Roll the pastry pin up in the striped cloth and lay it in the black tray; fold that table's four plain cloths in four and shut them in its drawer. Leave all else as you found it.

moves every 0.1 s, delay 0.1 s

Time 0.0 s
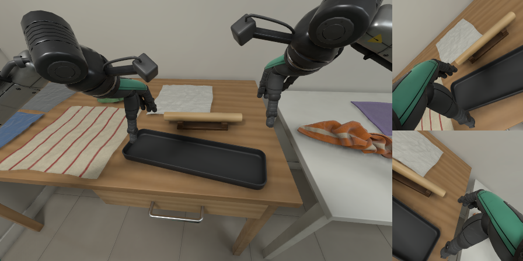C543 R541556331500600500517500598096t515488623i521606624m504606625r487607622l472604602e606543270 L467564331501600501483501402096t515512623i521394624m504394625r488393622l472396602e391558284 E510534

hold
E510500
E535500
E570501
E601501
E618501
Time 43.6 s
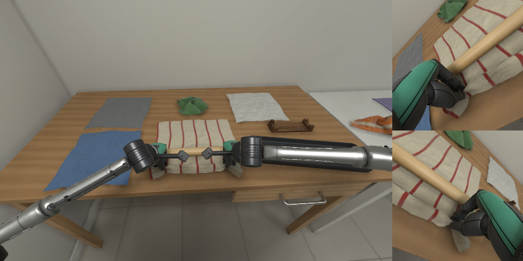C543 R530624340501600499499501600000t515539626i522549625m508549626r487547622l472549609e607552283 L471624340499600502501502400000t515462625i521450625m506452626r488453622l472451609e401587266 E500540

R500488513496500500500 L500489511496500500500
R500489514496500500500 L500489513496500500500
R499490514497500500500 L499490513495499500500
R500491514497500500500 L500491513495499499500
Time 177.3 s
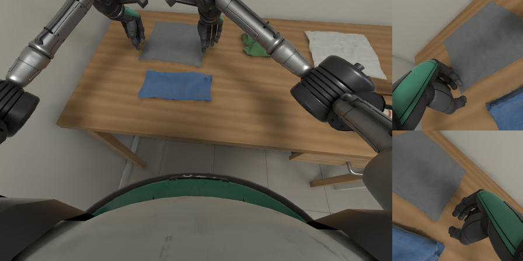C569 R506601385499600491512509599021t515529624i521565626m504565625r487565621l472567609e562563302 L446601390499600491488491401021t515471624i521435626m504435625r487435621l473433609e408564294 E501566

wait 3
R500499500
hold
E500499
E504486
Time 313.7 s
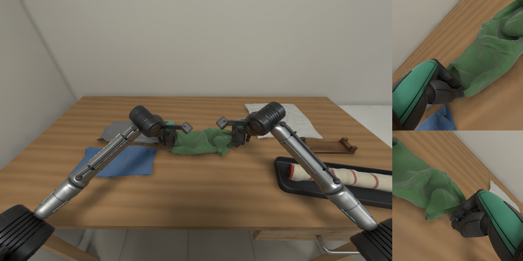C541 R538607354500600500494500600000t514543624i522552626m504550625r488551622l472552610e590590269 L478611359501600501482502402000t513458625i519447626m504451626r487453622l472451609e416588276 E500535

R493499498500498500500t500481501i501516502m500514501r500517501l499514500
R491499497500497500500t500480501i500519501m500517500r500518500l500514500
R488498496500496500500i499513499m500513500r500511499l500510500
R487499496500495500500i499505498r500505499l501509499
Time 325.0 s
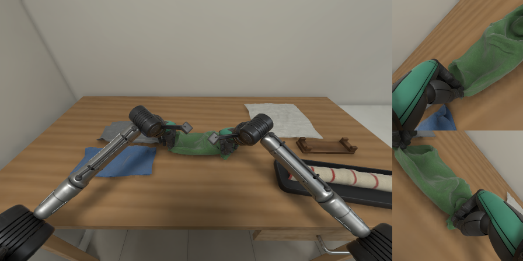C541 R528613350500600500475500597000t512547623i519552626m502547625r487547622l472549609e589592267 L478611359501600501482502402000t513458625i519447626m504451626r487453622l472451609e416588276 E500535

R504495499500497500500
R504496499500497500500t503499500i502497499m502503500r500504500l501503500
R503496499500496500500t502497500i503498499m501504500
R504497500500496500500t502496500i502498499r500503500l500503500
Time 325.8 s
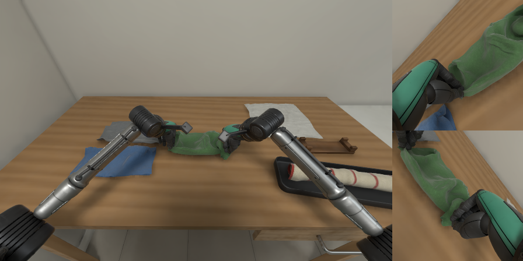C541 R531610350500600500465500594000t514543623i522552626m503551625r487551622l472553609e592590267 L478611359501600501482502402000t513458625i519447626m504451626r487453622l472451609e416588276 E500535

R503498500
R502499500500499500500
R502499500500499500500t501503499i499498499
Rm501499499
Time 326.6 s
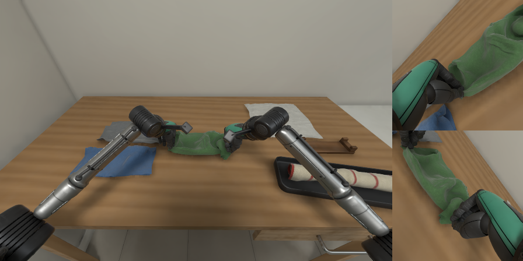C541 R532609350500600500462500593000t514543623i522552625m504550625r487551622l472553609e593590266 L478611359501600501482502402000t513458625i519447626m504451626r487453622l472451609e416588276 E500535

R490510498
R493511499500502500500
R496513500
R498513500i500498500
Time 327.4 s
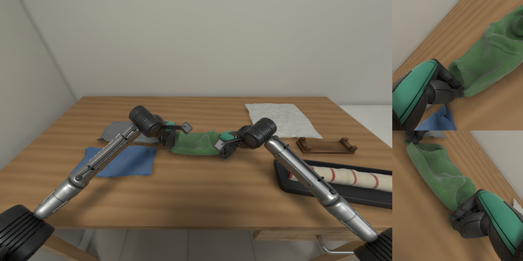C541 R528617349500600500465500594000t514544623i522551626m504549626r487549622l472551609e590593265 L478611359501600501482502402000t513458625i519447626m504451626r487453622l472451609e416588276 E500535

Ri498486494
R500500500t504522490
hold
Ri497488494
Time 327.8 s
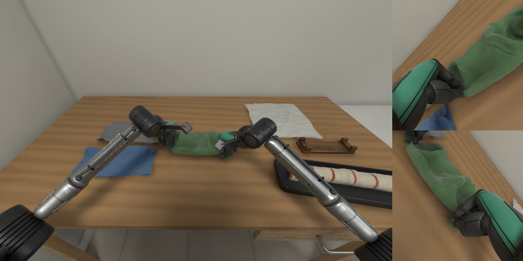C541 R528617349500600500466500594000t513548622i522549625m504549626r487547622l472549609e590592265 L478611359501600501482502402000t513458625i519447626m504451626r487453622l472451609e416588276 E500535

R500500500i498487494
R500501500
hold
Rt504520491
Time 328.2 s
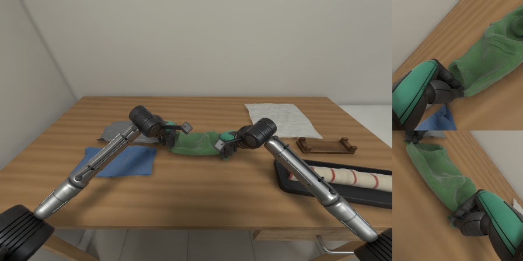C541 R528617349500600500466500594000t514549622i523548625m504549626r487547622l472549609e590593265 L478611359501600501482502402000t513458625i519447626m504451626r487453622l472451609e416588276 E500535

R500500500
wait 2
Rt504519490
hold
R503500500500498500500
R506501500500497500500
R507501500500496500500
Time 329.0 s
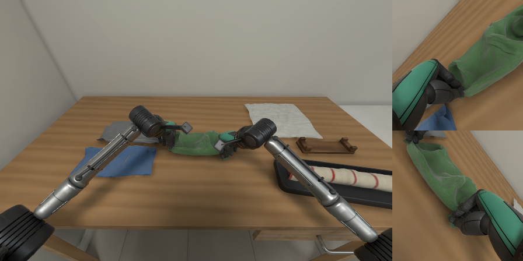C541 R529617349500600500464500593000t514549622i524548625m504549626r487547622l472549609e591592265 L478611359501600501482502402000t513458625i519447626m504451626r487453622l472451609e416588276 E500535

R507500500500496500500
R507500500500496500500
R507501500500496500500
R507501499500496500500
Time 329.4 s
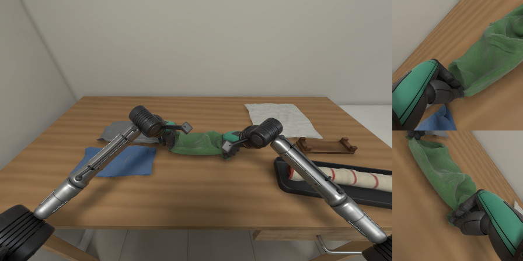C541 R532617349500600500459500591000t514549622i524548625m504549626r487547622l472549609e594591264 L478611359501600501482502402000t513458625i519447626m504451626r487453622l472451609e416588276 E500535

R507501500500496501500
R508501500500496500500
R507501500500496500500
R507501500500496500500
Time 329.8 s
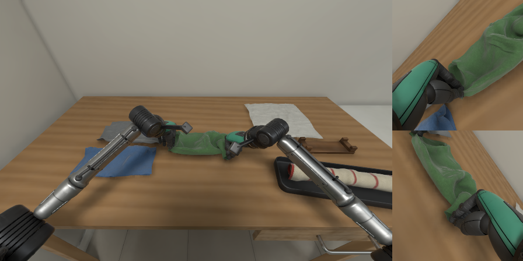C541 R535618349500600500453500588000t514549622i524548625m504549626r487547622l472549609e596590262 L478611359501600501482502402000t513458625i519447626m504451626r487453622l472451609e416588276 E500535

R507501500500496500500
R508501500500496500500
R507501500500496500500
R505501500499497500500
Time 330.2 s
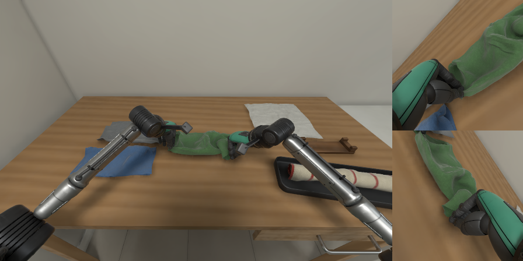C541 R538618349500600500448500586000t514549622i524548625m504549626r487547622l472549609e598589262 L478611359501600501482502402000t513458625i519447626m504451626r487453622l472451609e416588276 E500535

hold
R501501500500500500500t501498501i497500500m500500499r500504500l500504500
Rt500496501i498501501m499501499
Rt500495501i499501501
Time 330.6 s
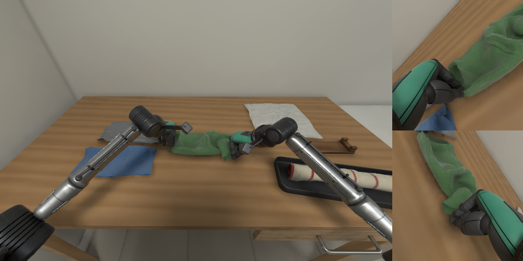C541 R539618349500600500446500584000t514548623i523551626m504550626r487549622l472551609e599589261 L478611359501600501482502402000t513458625i519447626m504451626r487453622l472451609e416588276 E500535

Rm499501500
hold
Rt500498500
hold
Rt500499500i500499500
R500500500
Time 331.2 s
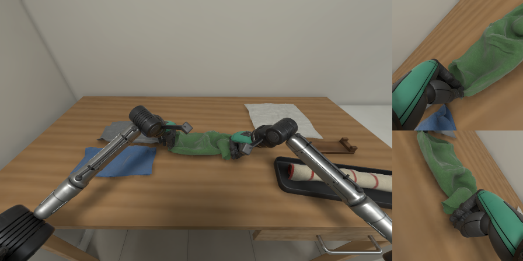C541 R539618349500600500447500585000t513547622i523551626m503550626r487551622l472553609e599589261 L478611359501600501482502402000t513458625i519447626m504451626r487453622l472451609e416588276 E500535

R499498500500501500500t501499500
R499496500500502500500t501497500
R498494499500503500500
R497492499500504500500t500499500
R495491499501504500500
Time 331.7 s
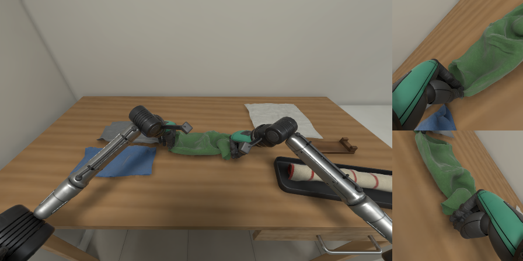C541 R538616349500600500449500586000t513546621i523551626m503551626r487551622l472553609e598589262 L478611359501600501482502402000t513458625i519447626m504451626r487453622l472451609e416588276 E500535

R494491499501505500500
R492493499500507500500t501499500
R490495500500507500500
R490497500500507500500
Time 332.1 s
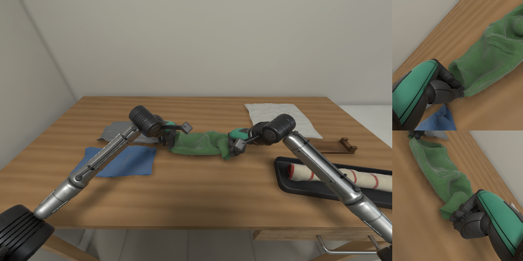C541 R535613349500600500457500590000t513546621i523551626m503551626r487551622l472553609e596590263 L478611359501600501482502402000t513458625i519447626m504451626r487453622l472451609e416588276 E500535

R490498500500507500500
R490500500500507500500
R491501500500507500500t500499500
R492504500500506500500
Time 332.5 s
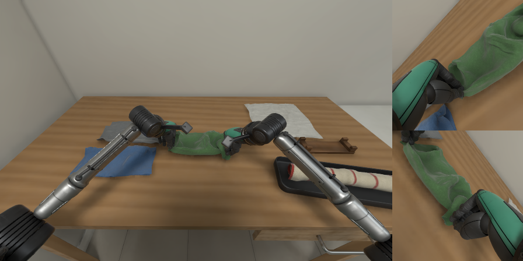C541 R531613349500600500466500594000t513546621i523550626m503551626r487551622l472553609e592591265 L478611359501600501482502402000t513458625i519447626m504451626r487453622l472451609e416588276 E500535

R494507500500505499500
R495509499500503499500i501501500
R497508500500502500500
R498507500500502500500t502508497i499495498m500494498r500496500l500496500
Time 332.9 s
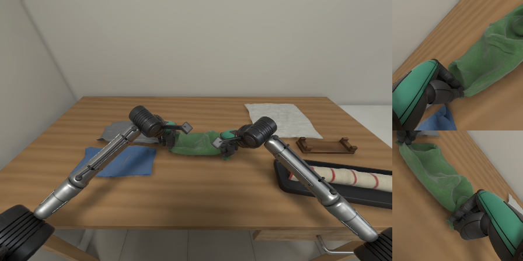C541 R529616349500600500472500596000t513545621i523549625m503551626r487551622l472553609e590593265 L478611359501600501482502402000t513458625i519447626m504451626r487453622l472451609e416588276 E500535

R499505500t503518493i498491496m501491497
R499503499t504521491i498490495m501490496
Rm502491496
Rt504519492
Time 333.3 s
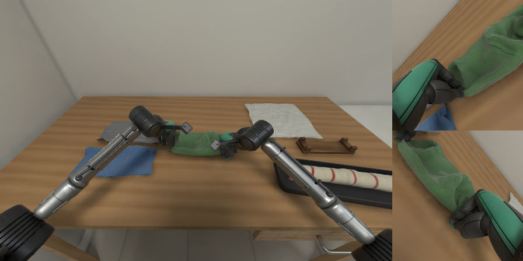C541 R528618349500600500474500597000t513549621i524544623m502548626r487547622l472549609e589593265 L478611359501600501482502402000t513458625i519447626m504451626r487453622l472451609e416588276 E500535

Rt504517492i496495497
Rt503514494
Ri495493497m502495497
Ri497491496
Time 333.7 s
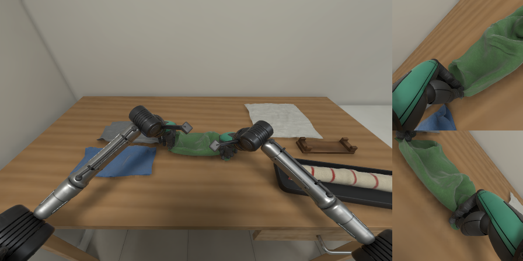C541 R528618349500600500474500597000t513555619i523546624m503545625r487547622l472549609e589593265 L478611359501600501482502402000t513458625i519447626m504451626r487453622l472451609e416588276 E500535

R500501500
hold
R500502500t503512494
hold
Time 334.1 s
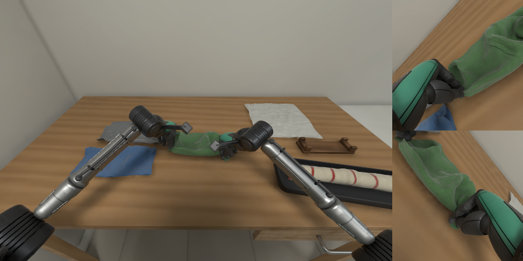C541 R528618349500600500474500597000t515556619i524546624m504546625r487547622l472549609e589593264 L478611359501600501482502402000t513458625i519447626m504451626r487453622l472451609e416588276 E500535

hold
R500502500
hold
hold
Rm501494497
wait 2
R501502500500499500500
R503502500500497500500
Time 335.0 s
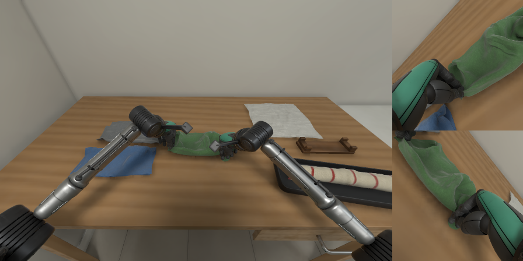C541 R528618349500600500473500596000t515556620i524546624m504545625r487547622l472549609e590593265 L478611359501600501482502402000t513458625i519447626m504451626r487453622l472451609e416588277 E500535

R505502500500494500500
R507502500500493500500
R508502500499493500500
R508502500499493500500
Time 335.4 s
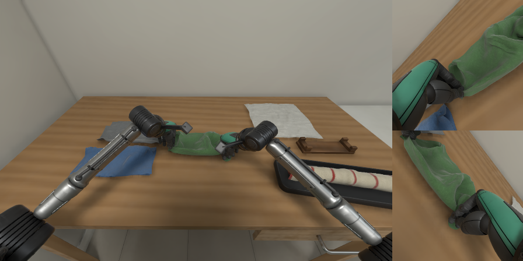C541 R530618349500600500465500593000t515556620i524546624m504545625r487547622l472549609e592592264 L478611359501600502482502402000t513458625i519447626m504451626r487453622l472451609e416588277 E500535

R508502500500494500500
R507502500500494500500
R507502500500493500500
R508503501500493500500
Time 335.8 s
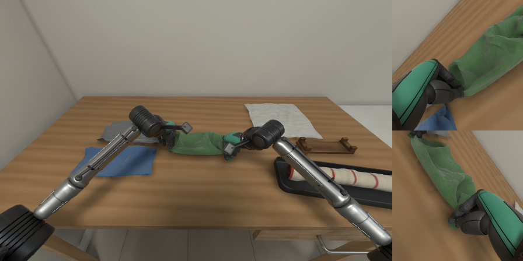C541 R533618349500600501456499590000t515556620i524546624m504545625r487547622l472549609e595591263 L478611359501600502482502402000t513458625i519447626m504451626r487453622l472451609e416588277 E500535

R508503501499493500500
R508502500499493500500
R508502500500493500500
R508502501500493499500
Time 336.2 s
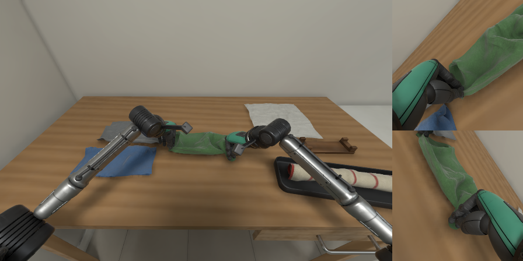C541 R535618349500600500447499585000t515556620i524546624m504545625r487547622l472549609e598589262 L478611359501600501482502402000t513458625i519447626m504451626r487453622l472451609e416588277 E500535

R508503500500494499500
R508502500499494500500
R508502500499493500500
R508502501500493500500
